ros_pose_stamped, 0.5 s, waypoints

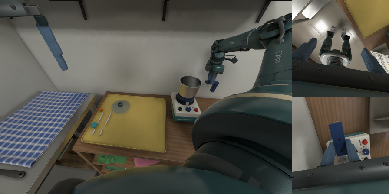R 329 -710 1048, -12 -8 -99, -79 62 4, 27. L 351 33 1336, 0 0 -100, 0 -100 0, 110. Base. Head -35 42. Camera 98 -48 1424, 61 -43 -67, -57 -82 0
right_pose: {position: {x: 0.3289, y: -0.7098, z: 1.0478}, orientation: {x: 0.438, y: -0.896, z: 0.012, w: 0.071}}
right_gripper: {position: 0.0274}
left_pose: {position: {x: 0.3508, y: 0.0329, z: 1.3363}, orientation: {x: 1.000, y: 0.001, z: 0.000, w: 0.000}}
left_gripper: {position: 0.1100}
base: {forward: 0.0000, left: 0.0000, turn_left: 0.000}
head: {pan: -0.609, tilt: 0.733}

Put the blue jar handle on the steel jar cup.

right_pose: {position: {x: 0.3404, y: -0.7014, z: 1.0473}, orientation: {x: 0.451, y: -0.889, z: 0.013, w: 0.071}}
right_gripper: {position: 0.0174}
left_pose: {position: {x: 0.3509, y: 0.0331, z: 1.3363}, orientation: {x: 1.000, y: 0.001, z: 0.000, w: 0.000}}
